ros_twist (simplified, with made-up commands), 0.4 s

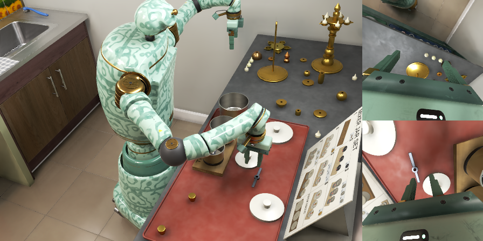R 556 -294 71, -1 0 -100, -98 20 1, 34. L 385 384 187, 0 0 -100, 0 100 0, 110. Base. Camera 627 -1250 1061, -25 73 -63, 96 25 -9

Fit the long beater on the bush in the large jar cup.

right_twist: {linear: {x: 0.033, y: -0.036, z: -0.057}, angular: {x: -0.01, y: 0.01, z: -0.02}}
right_gripper: {position: 0.034}
left_twist: {linear: {x: 0.000, y: 0.000, z: 0.000}, angular: {x: 0.00, y: 0.00, z: 0.00}}
left_gripper: {position: 0.110}
cmd_vel: {linear: {x: 0.000, y: 0.000}, angular: {z: 0.000}}
